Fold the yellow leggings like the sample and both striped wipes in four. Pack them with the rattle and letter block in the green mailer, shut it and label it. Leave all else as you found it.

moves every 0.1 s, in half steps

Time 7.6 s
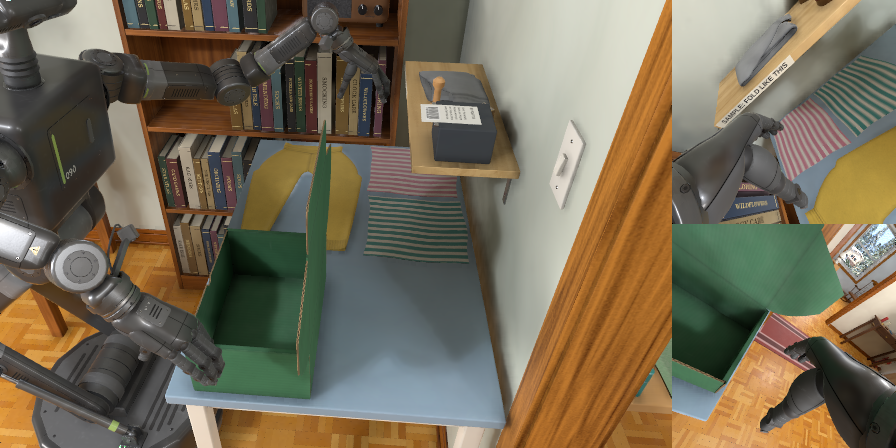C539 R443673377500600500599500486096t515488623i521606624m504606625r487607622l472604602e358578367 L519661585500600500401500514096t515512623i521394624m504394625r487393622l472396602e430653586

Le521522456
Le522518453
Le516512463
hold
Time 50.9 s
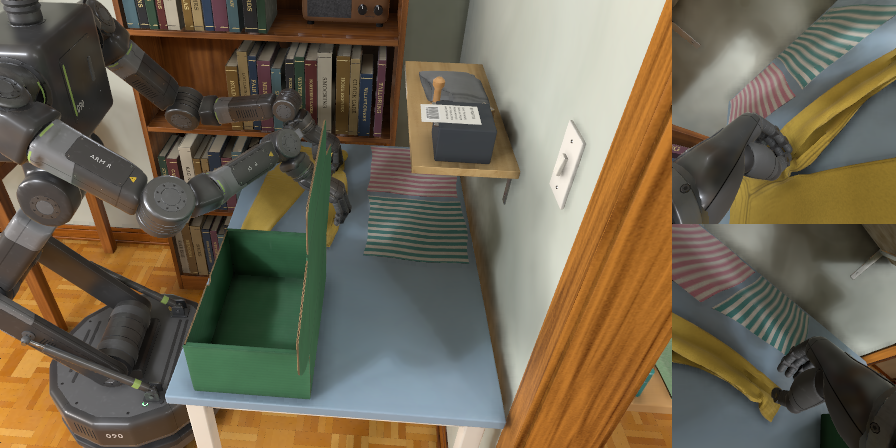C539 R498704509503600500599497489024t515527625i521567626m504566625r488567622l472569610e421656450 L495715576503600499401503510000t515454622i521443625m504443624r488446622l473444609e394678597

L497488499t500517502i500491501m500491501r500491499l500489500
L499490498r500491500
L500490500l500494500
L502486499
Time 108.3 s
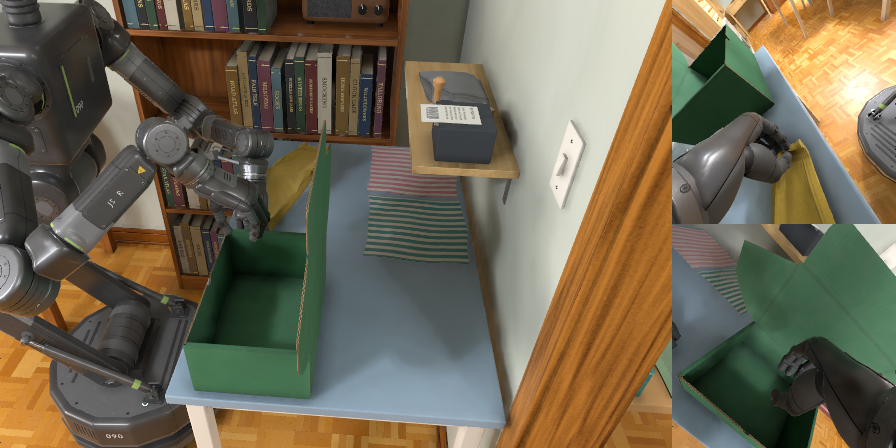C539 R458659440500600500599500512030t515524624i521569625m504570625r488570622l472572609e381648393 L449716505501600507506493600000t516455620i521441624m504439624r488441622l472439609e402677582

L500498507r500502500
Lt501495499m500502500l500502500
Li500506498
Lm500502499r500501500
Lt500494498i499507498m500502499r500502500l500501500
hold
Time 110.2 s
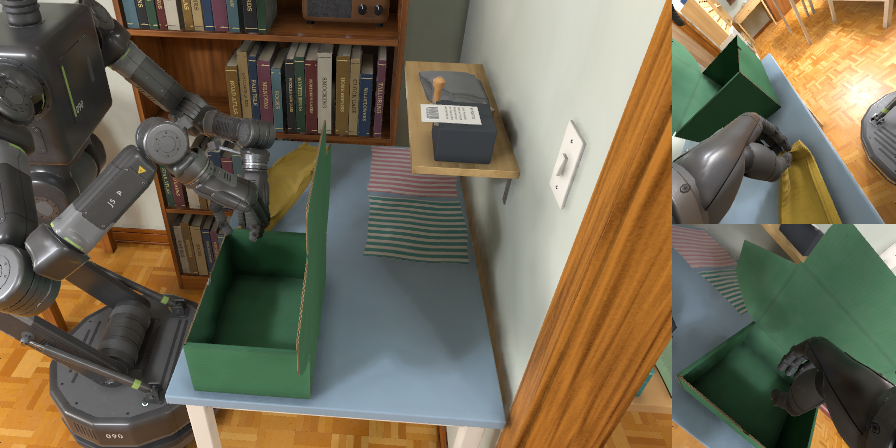C539 R458659440500600500599500512030t515524624i521569625m504570625r488570622l472572609e381648393 L449710507500600502506498600000t516455621i520441625m504442624r488445622l472443609e402676584

L500470509494500501500
L500472512494500501500
L502474515494500501500
L503474517493500500500
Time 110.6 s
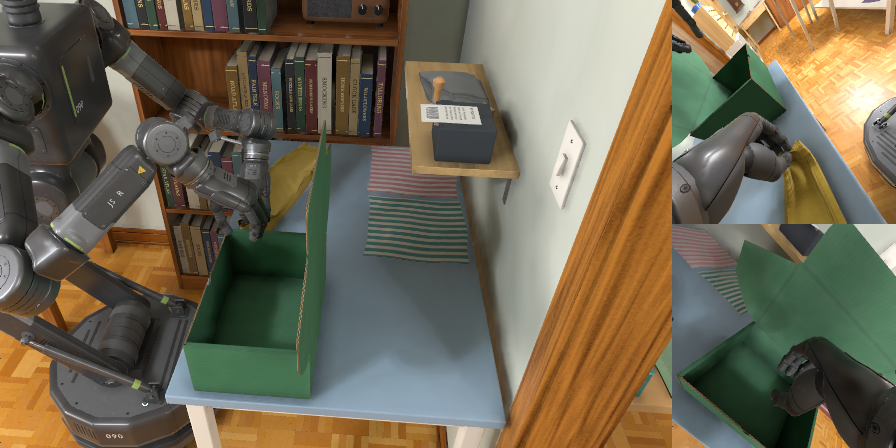C539 R458659440500600500599500512030t515524624i521569625m504570625r488570622l472572609e381648393 L450705509500600498506502600000t516455621i520441625m504442624r488445622l472443609e402675587

L502472515493500500500
L500474516494500501500
L501478513494500501500
hold
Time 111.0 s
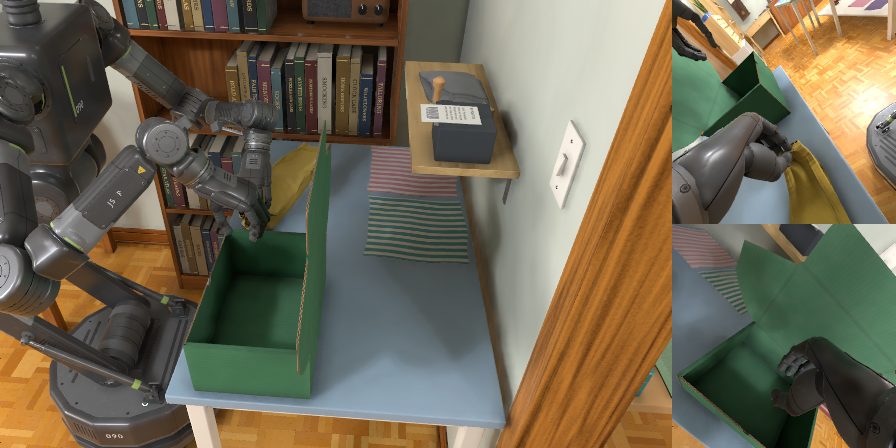C539 R458659440500600500599500512030t515524624i521569625m504570625r488570622l472572609e381648393 L450700511500600493506507600000t516455621i520441625m504442624r488445622l472443609e402675589

hold
hold
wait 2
L501488513497500499500
L504480523494500501500
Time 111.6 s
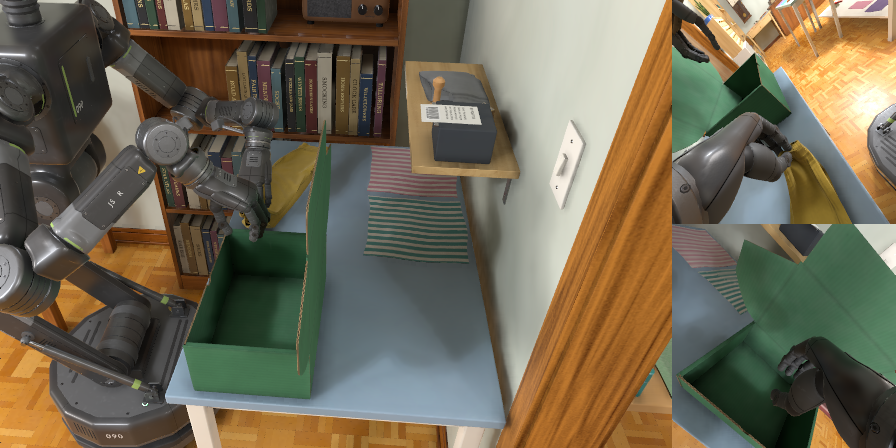C539 R458659440500600500599500512030t515524624i521569625m504570625r488570622l472572609e381648393 L451699512500600492506508600000t516455621i520441625m504442624r488445622l472443609e402675590

L505476529491500500500
L503476530491500500500
L503474530491500500500
L503474530491500500500
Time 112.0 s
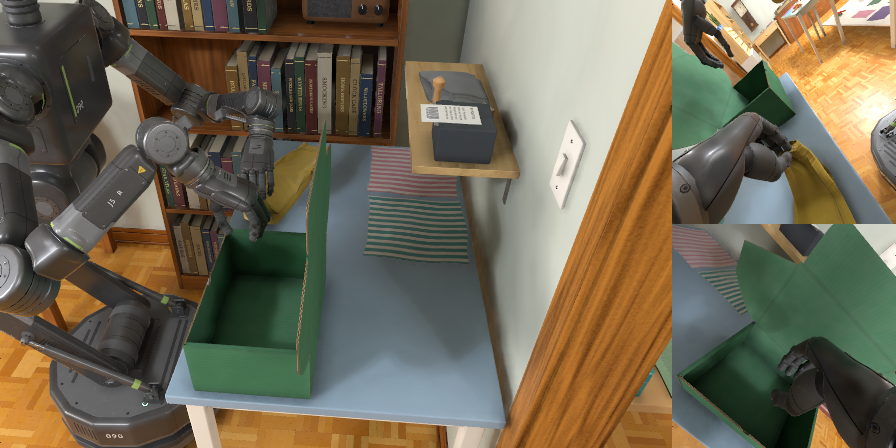C539 R458659440500600500599500512030t515524624i521569625m504570625r488570622l472572609e381648393 L452694517499599486505514599000t516455621i520441625m504442624r488445622l472443609e401674594

L504478535491500500500
L505482541489500501500
L505484545489500501500
L505486545488500500500
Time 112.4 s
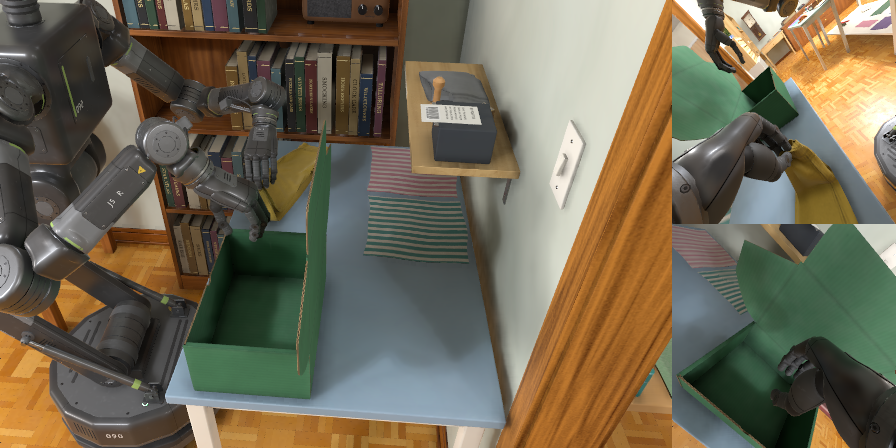C539 R458659440500600500599500512030t515524624i521569625m504570625r488570622l472572609e381648393 L453691524499598480505520598000t516455621i520441625m504442624r488445622l472443609e399674600

L505486545488500500500
L507486544487500501500
L507490544489500501500
L506498543489498501500
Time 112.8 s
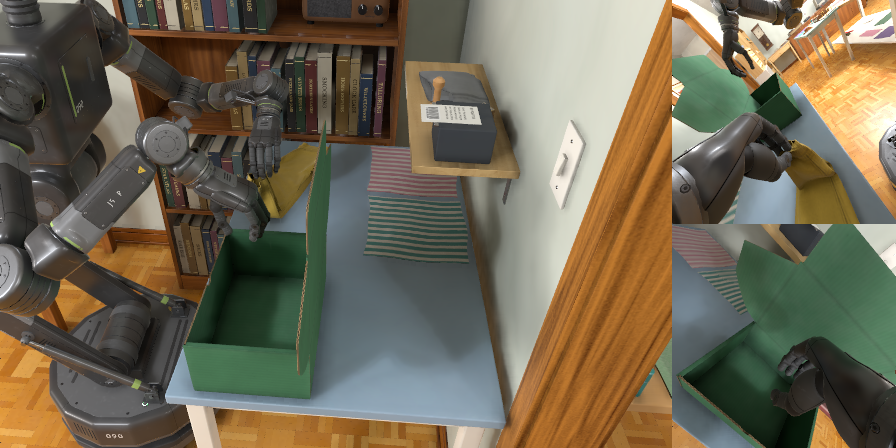C539 R458659440500600500599500512030t515524624i521569625m504570625r488570622l472572609e381648392 L454689533499596471505529596000t516455621i520441625m504442624r488445622l472443609e396673604

L505500545489498501500
L505502545489498501500
L505500545491498500500
L507502544491498500500
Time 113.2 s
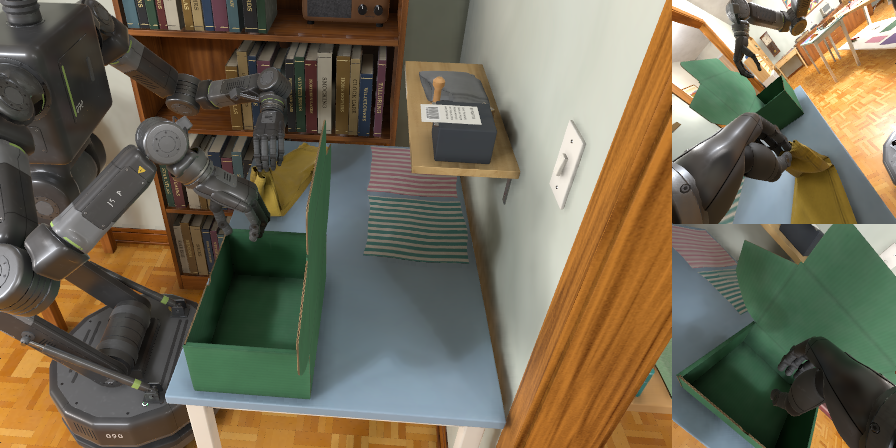C539 R458659440500600500599500512030t515524624i521569625m504570625r488570622l472572609e381648392 L455689541498594465504535594000t516455621i520441625m504442624r488445622l472443609e393673609

L506506543490500499500
L505512541490500499500
L504516539489498501500
L504516539489498501500
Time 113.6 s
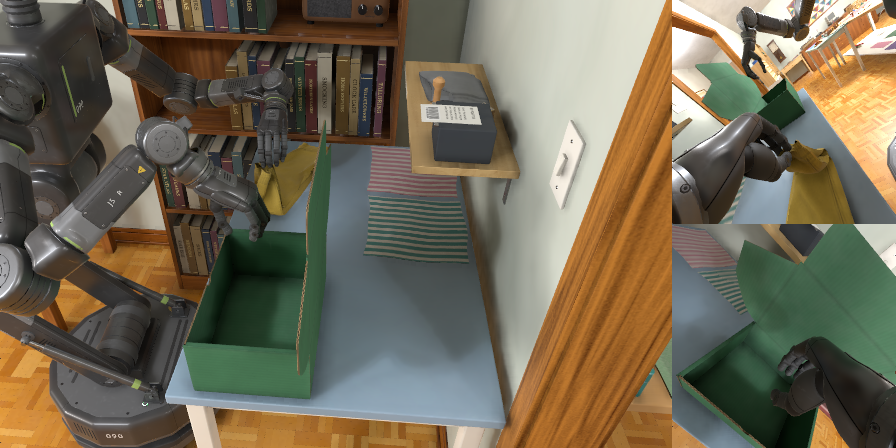C539 R458659440500600500599500512030t515524624i521569625m504570625r488570622l472572609e381648392 L457692549498591458503542591000t516455621i520441625m504442624r488445622l472443609e390674611

L507516540491498500500
L506518538491498500500
L505520536491498500500
L503522533491498500500
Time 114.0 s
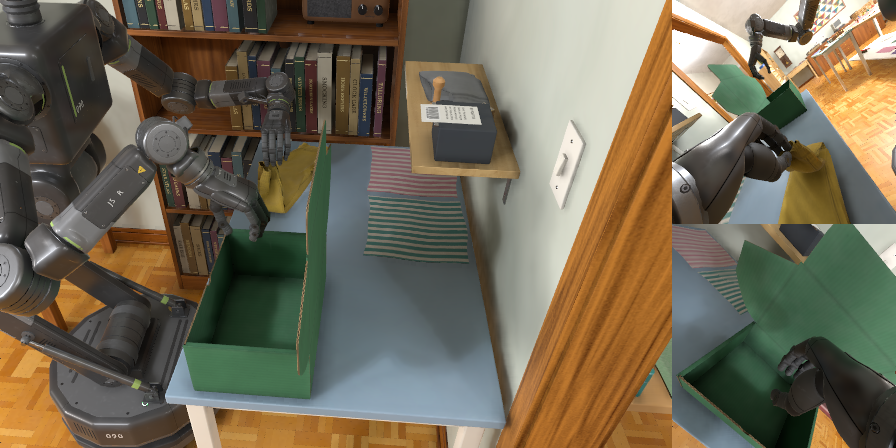C539 R458659440500600500599500512030t515524624i521569625m504570625r488570622l472572609e381648392 L458696556499588452501548588000t516455621i520441625m504442624r488445622l472443609e388674612

L503524530491498500500
L505524529491498500500
L504526528493498500500
L502524529493498500500
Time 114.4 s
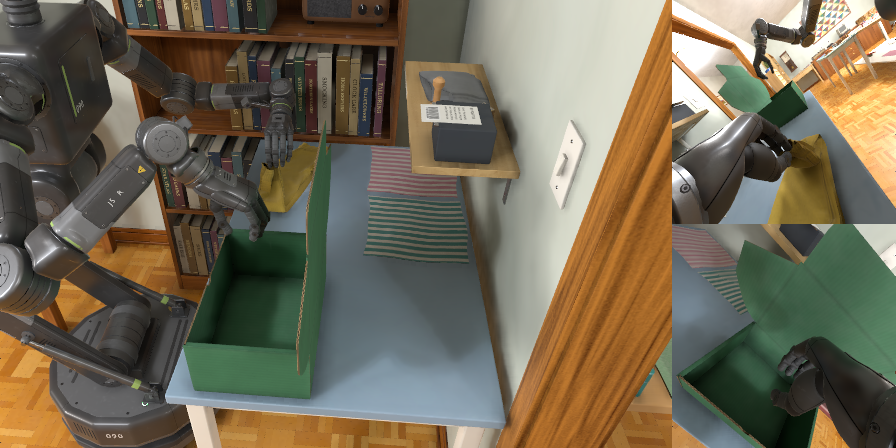C539 R458659440500600500599500512030t515524624i521569625m504570625r488570622l472572609e381648393 L459701562500585447500553585000t516455621i520441625m504442624r488445622l472443609e387674613

L502524524493500500500
L502522520493500500500
L502520515493500500500
L501520513493500500500
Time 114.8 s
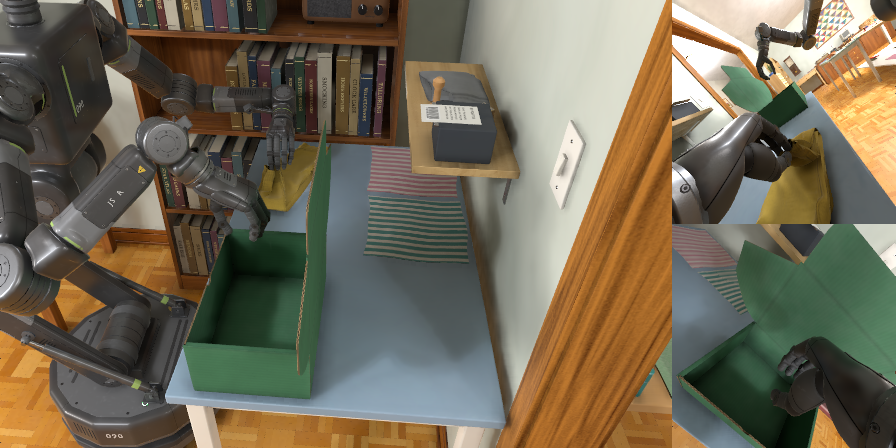C539 R458659440500600500599500512030t515524624i521569625m504570625r488570622l472572609e381648393 L459705565500582443500557582000t516455621i520441625m504442624r488445622l472443609e387675612

L502520512493500500500
L502520512
L500512509497500499500
L500504504
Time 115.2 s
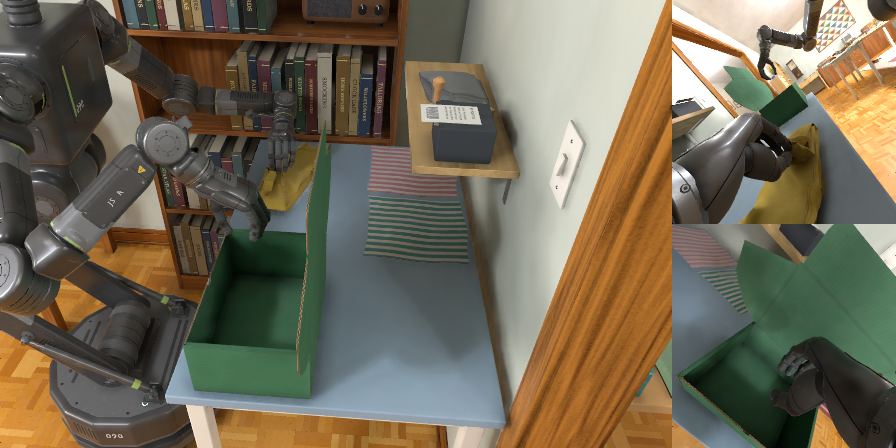C539 R458659440500600500599500512030t515524624i521569625m504570625r488570622l472572609e381648393 L460709567500580440500560580000t516455621i520441625m504442624r488445622l472443609e388675611

hold
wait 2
L500500504
L502502508
L503502510501500502500
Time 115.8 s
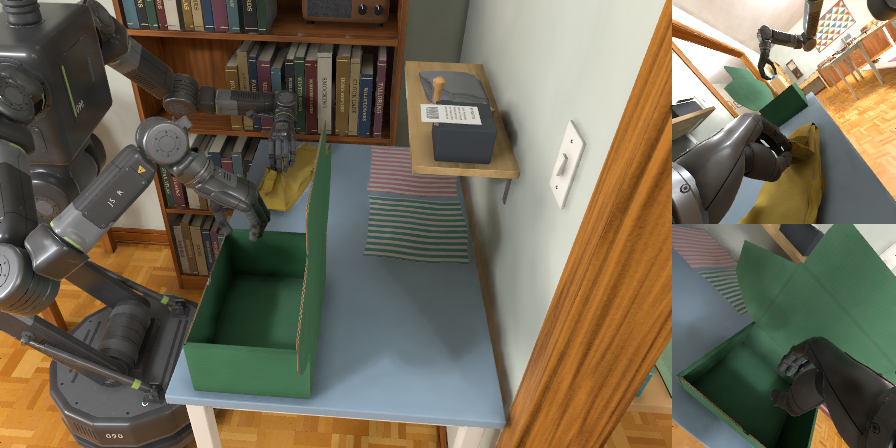C539 R458659440500600500599500512030t515524624i521569625m504570625r488570622l472572609e381648393 L460709568500580440500560580000t516455621i520441625m504442624r488445622l472443609e389674611

L501502511
L501502511503500501500
L500502509
L500500504
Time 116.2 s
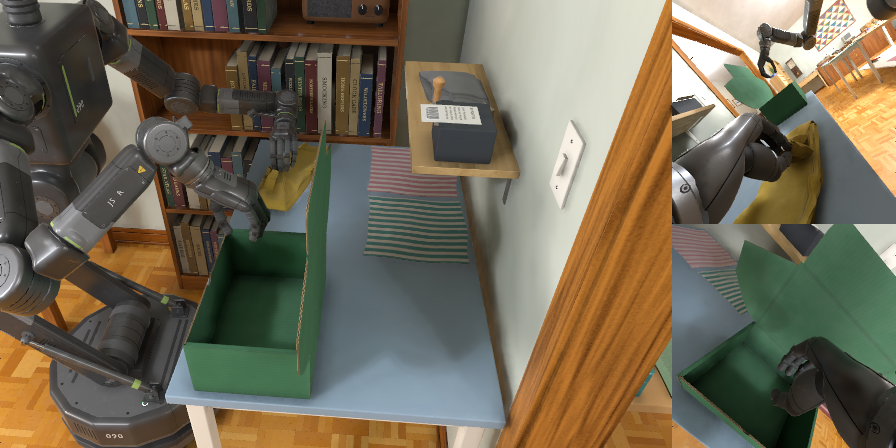C539 R458659440500600500599500512030t515524624i521569625m504570625r488570622l472572609e381648393 L461710570500581441500559581000t516455621i520441625m504442624r488445622l472443609e390674611

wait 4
Lt501495499i500507498m500501500r500499500l500499500
L499498503t500504501i500501499m500497501r500495500l500495500
Lt500515503i500495500m500493501r500490500l501492500
Lt499518503i500493500m500492501r500490500l501492500
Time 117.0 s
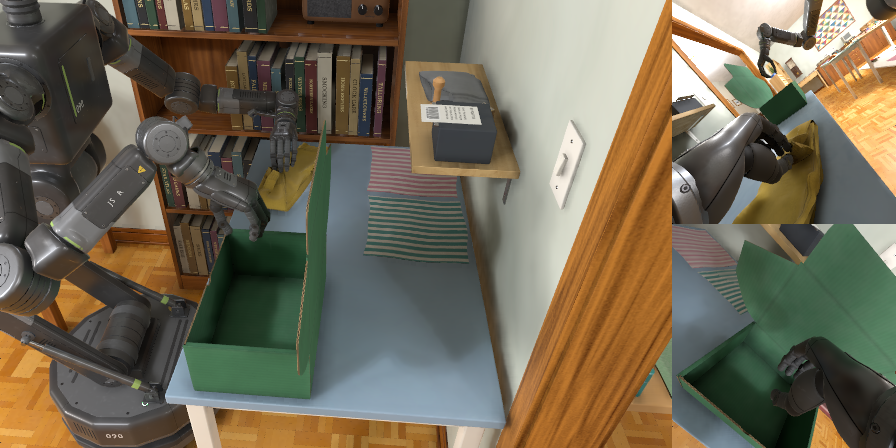C539 R458659440500600500599500512030t515524624i521569625m504570625r488570622l472572609e381648393 L461710570500581441500559581005t515459622i521440624m504439625r488440621l472438609e390674611

Lr500493500l500493500
hold
hold
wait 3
L500496500
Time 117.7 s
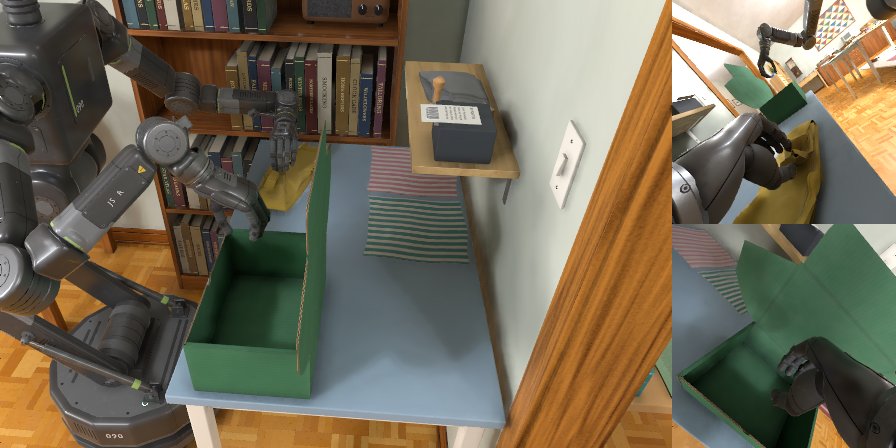C539 R458659440500600500599500512030t515524624i521569625m504570625r488570622l472572609e381648393 L461710570500581441500559581024t515473624i521434625m504434625r487433621l472432609e390674611

hold
L499496503
hold
L500494504502500499500
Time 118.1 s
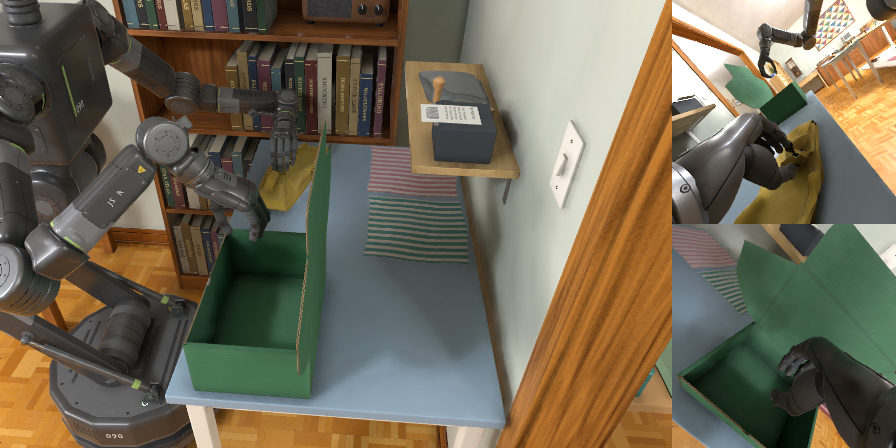C539 R458659440500600500599500512030t515524624i521569625m504570625r488570622l472572609e381648393 L461709570500581441500559581024t515473624i521434625m504434625r487433621l472431609e390673611

L501490506506498499500
L501488511511496499500
L501488513512496500500
L503486514512496500500
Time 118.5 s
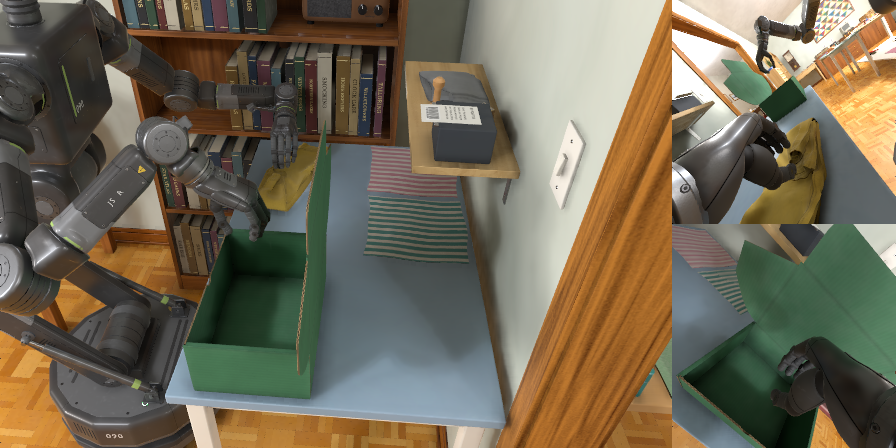C539 R458659440500600500599500512030t515524624i521569625m504570625r488570622l472572609e381648393 L461707573501585447498553585024t515473624i521434625m504434625r487433621l472431609e389673613

L502486512512498500500
L504484507513492502500t500504500i500496500m500496500r500496500l500496500
L506480499515484503500
L507474489514478504500
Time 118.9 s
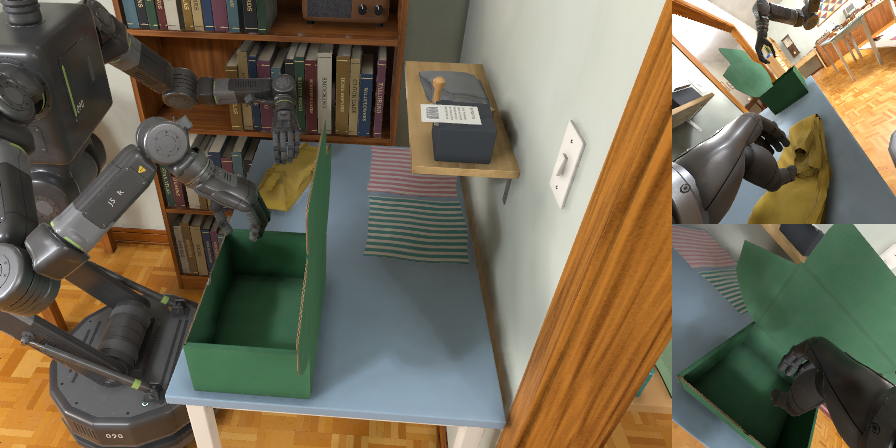C539 R458659440500600500599500512030t515524624i521569625m504570625r488570622l472572609e381648393 L463704574503589455491545589031t515476624i521430625m504430625r487430622l472428609e387672616

L508472486514476504500
L510472485515474505500
L510472485516474504500
L510472485515474503500
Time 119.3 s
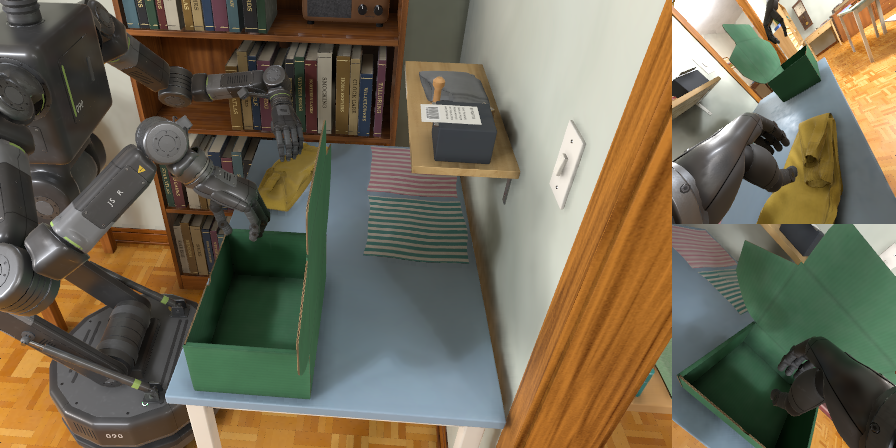C539 R458659440500600500599500512030t515524624i521569625m504570625r488570622l472572609e381648393 L465700571507593465476536590032t515477624i521430625m504430625r487429622l472428609e384672619

L511474487515474503500
L511474487515476505500
L511474487515476505500
L511472487515474505500
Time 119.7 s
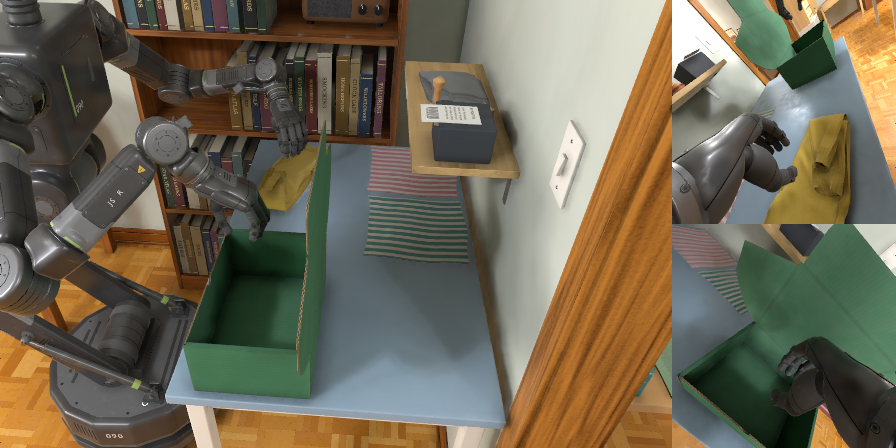C539 R458659440500600500599500512030t515524624i521569625m504570625r488570622l472572609e381648393 L467695569509597477458524588032t515477624i521430625m504430625r487429622l472428609e383671620

L510474485515474503500
L512478489514474504500
L511488496507472505500
L513494502503468505500
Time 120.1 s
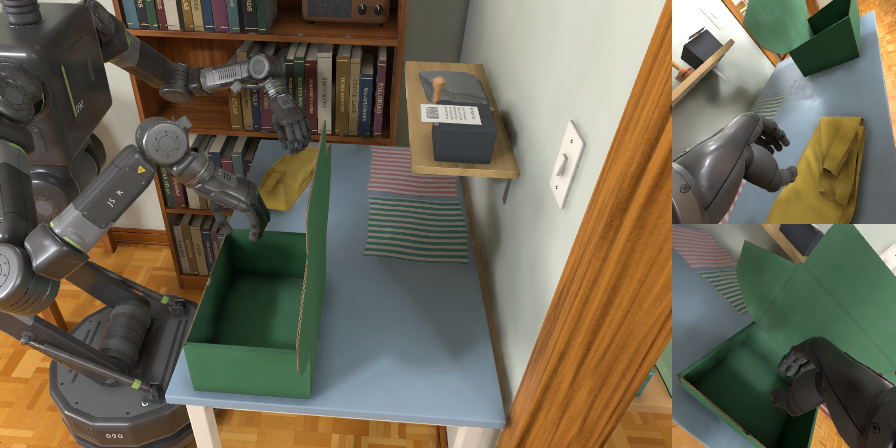C539 R458659440500600500599500512030t515524624i521569625m504570625r488570622l472572609e381648393 L470691567509599487442516580032t515477624i521430625m504430625r487429622l472428609e385670620

L511498503502466503500
L511498503502466503500
L511500503503468505500
L513498502503468505500
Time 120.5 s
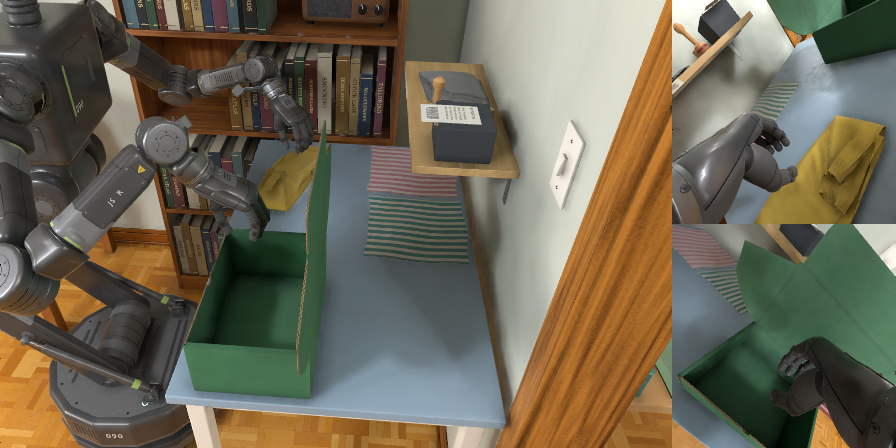C539 R458659440500600500599500512030t515524624i521569625m504570625r488570622l472572609e381648393 L472691568508599490425513564032t515477624i521430625m504430625r487429622l472428609e384671619

L513498502503468505500
L514498504502466503500
L514498504502468503500
L511498503502468503500
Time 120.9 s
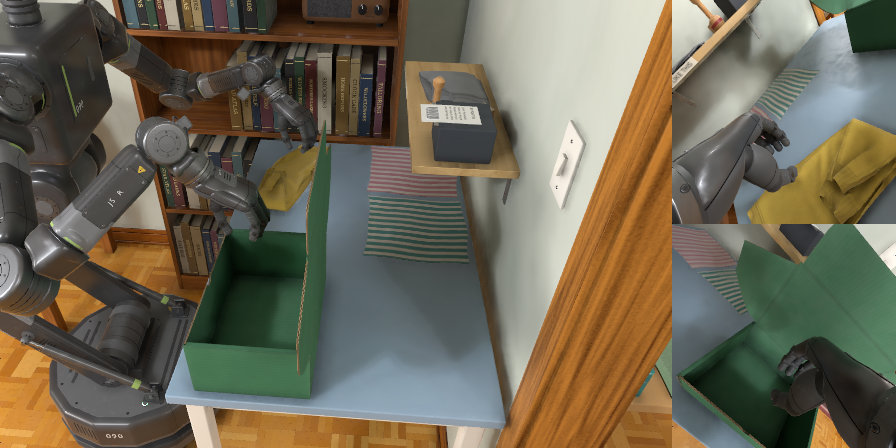C539 R458659440500600500599500512030t515524624i521569625m504570625r488570622l472572609e381648393 L475691569507600493412509546032t515477624i521430625m504430625r487429622l472428609e386673616

L511498503503468505500
L513498502503466505500
L514498504503466505500
L514498504502468503500
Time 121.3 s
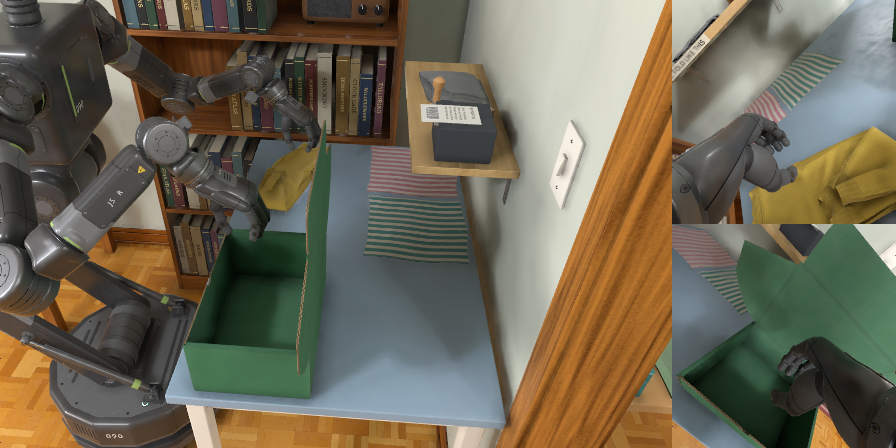C539 R458659440500600500599500512030t515524624i521569625m504570625r488570622l472572609e381648393 L478691569505600497403506525032t515477624i521430625m504430625r487429622l472428609e388674612

L514498504502468503500
L513500502503468505500
L512500505503468505500
L512498505503468505500
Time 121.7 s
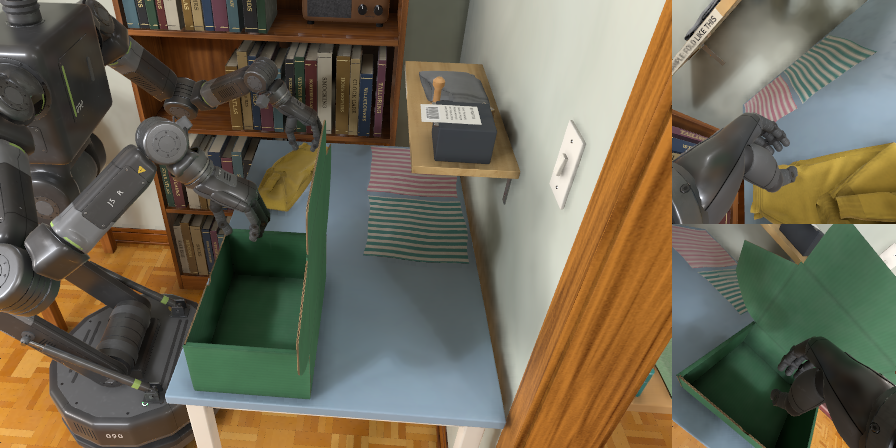C539 R458659440500600500599500512030t515524624i521569625m504570625r488570622l472572609e381648393 L480691570502600499400502503032t515477624i521430625m504430625r487429622l472428609e392675606

L512498505502466503500
L509500508502466503500
L507502521502468503500
L504502532499468503500
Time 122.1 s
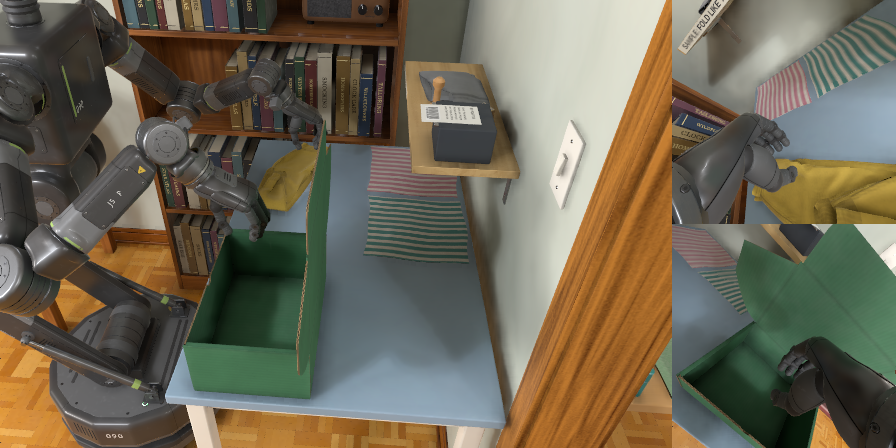C539 R458659440500600500599500512030t515524624i521569625m504570625r488570622l472572609e381648393 L482692572500600500402500480032t515477624i521430625m504430625r487429622l472428609e395676602

L503504537498466501500
L502506536498466501500
L502506536499466503500
L502504536499468503500
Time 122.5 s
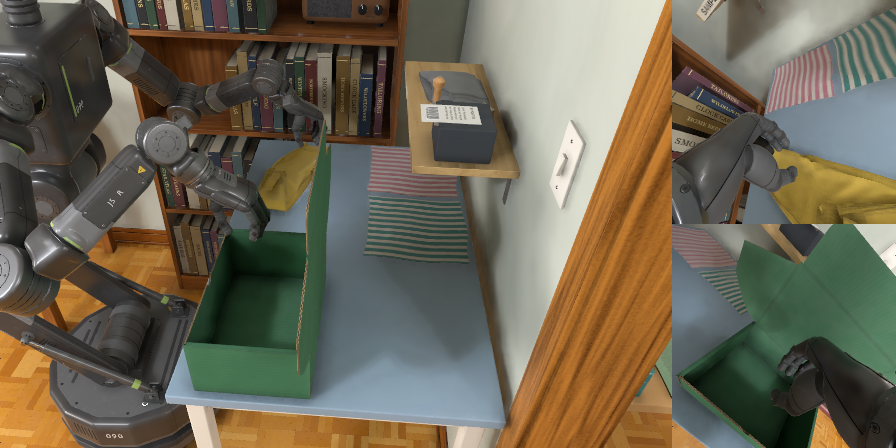C539 R458659440500600500599500512030t515524624i521569625m504570625r488570622l472572609e381648393 L483693579498600499409498458032t515477624i521430625m504430625r487429622l472428609e395676600

L503504537501468502500
L502504536500466500500
L502506536498466501500
L502504536498466501500
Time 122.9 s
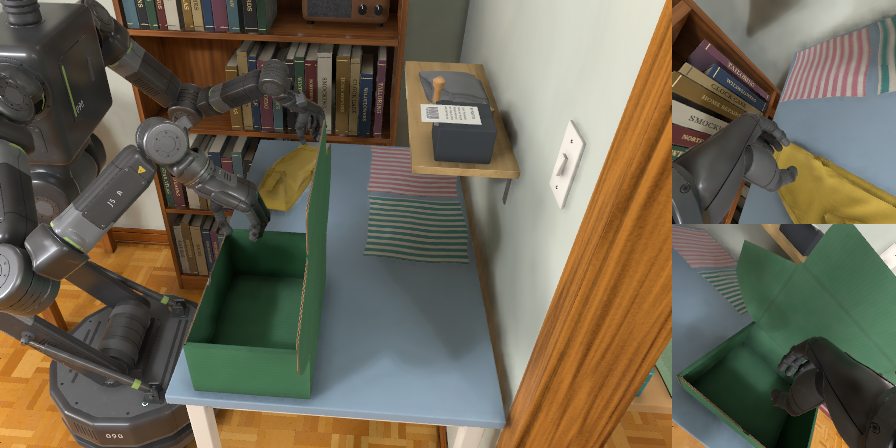C539 R458659440500600500599500512030t515524624i521569625m504570625r488570622l472572609e381648393 L484694586498600497421497438032t515477624i521430625m504430625r487429622l472428609e396676598

L503504537499468503500
L502504536501468502500
L502506536501466502500
L502506536498466501500
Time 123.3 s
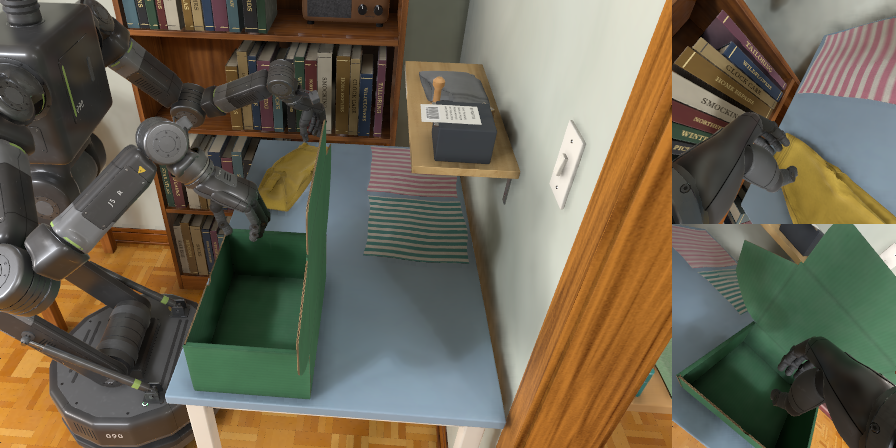C539 R458659440500600500599500512030t515524624i521569625m504570625r488570622l472572609e381648393 L484696593497600497437496422032t515477624i521430625m504430625r487429622l472428609e399675596

L502504536498466501500
L502502529498474501500
L500500516500486500500
hold
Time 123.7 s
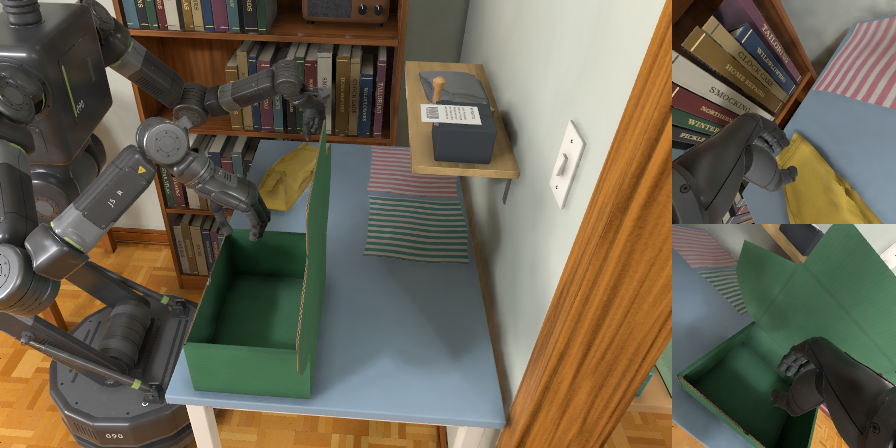C539 R458659440500600500599500512030t515524624i521569625m504570625r488570622l472572609e381648393 L485696598497600495450495414032t515477624i521430625m504430625r487429622l472428609e401674595

L498498501
hold
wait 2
L501512518500496500500
L502524536498492501500
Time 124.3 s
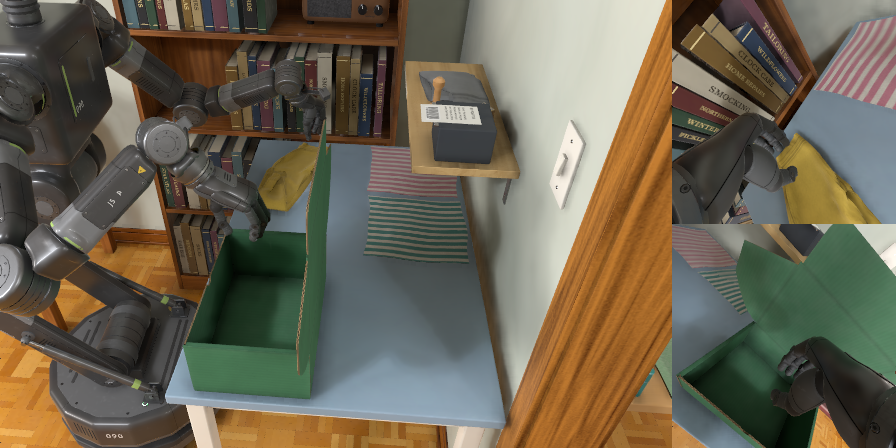C539 R458659440500600500599500512030t515524624i521569625m504570625r488570622l472572609e381648393 L485697598498600496450495413032t515477624i521430625m504430625r487429622l472428609e401674595

L502532547498488501500
L503532546498488501500e498496517
L503532546498488501500e498494517
L502532545498488501500
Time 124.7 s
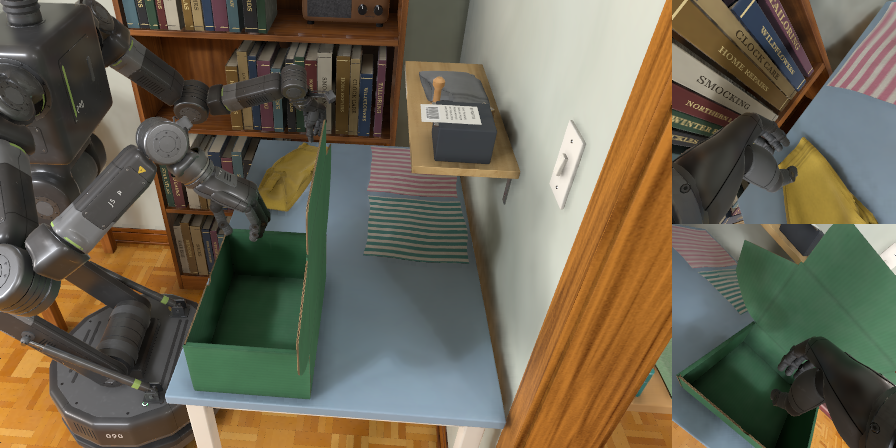C539 R458659440500600500599500512030t515524624i521569625m504570625r488570622l472572609e381648393 L486704608497600494458493409032t515477624i521430625m504430625r487429622l472428609e400673598

L502530531
L499530519
L499528510
L498526508
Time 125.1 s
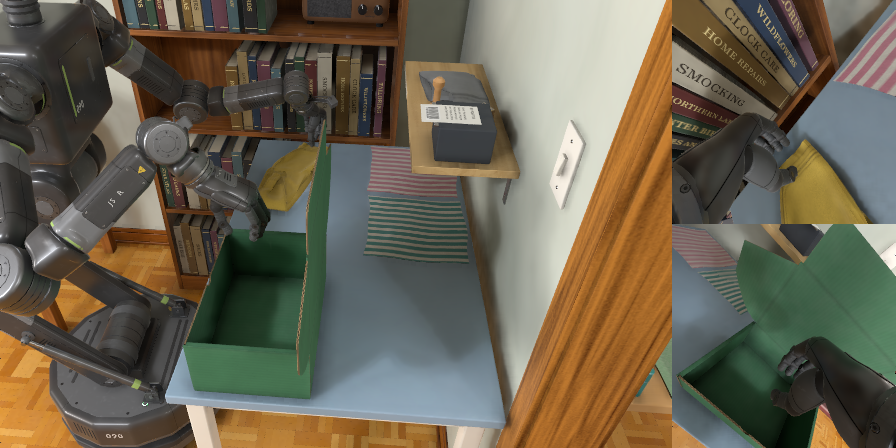C539 R458659440500600500599500512030t515524624i521569625m504570625r488570622l472572609e381648393 L486711612497600494461493408032t515477624i521430625m504430625r487429622l472428609e400674598

L499516505
L499506503
hold
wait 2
L500502500
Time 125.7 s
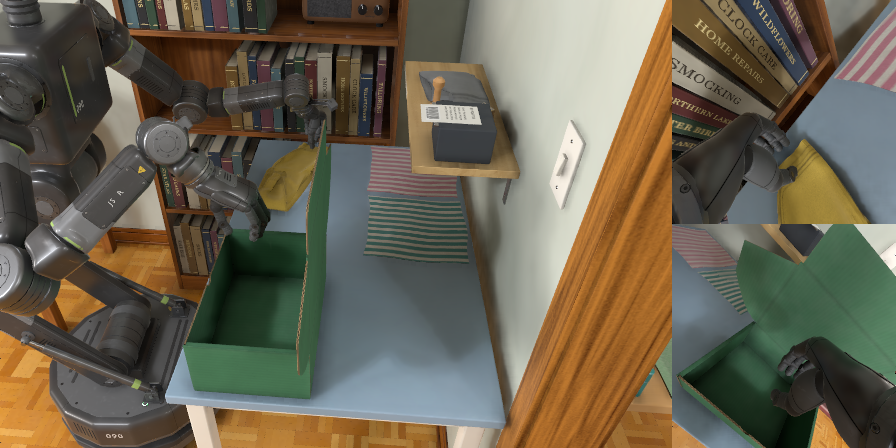C539 R458659440500600500599500512030t515524624i521569625m504570625r488570622l472572609e381648393 L486712612497600494461493408032t515477624i521430625m504430625r487429622l472428609e399674598

L500506500
L498508501
L498508501
L498510501
